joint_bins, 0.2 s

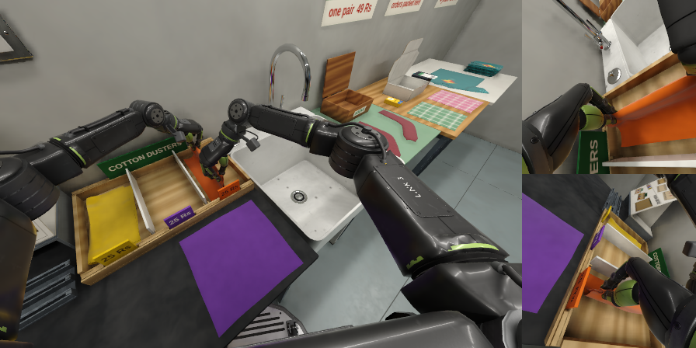R joints 84 8 -86 60 116 -69 -65, 515 73 68, 4 3 -100, -33 94 2, 0, tips 13 38 126, 23 48 125, 7 51 126, -10 43 56, -22 42 51. L joints 87 30 -91 60 92 -46 -21, 683 160 71, 17 10 -98, -68 74 -4, 0, tips 14 -40 126, 24 -50 126, 7 -51 127, -10 -43 56, -22 -42 51. Torso joints 397. Base. Head -8 47. Camera 104 -10 507, 67 -10 -73, -14 -99 0

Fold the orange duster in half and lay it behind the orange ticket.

122 131 129 122 127 126 117 0 128 128 128 128 128 128 128 128 128 128 128 128 128 128 128 121 115 129 111 128 133 123 0 128 128 128 128 128 128 128 128 128 128 128 128 128 128 128 128 128 128 128 128 128
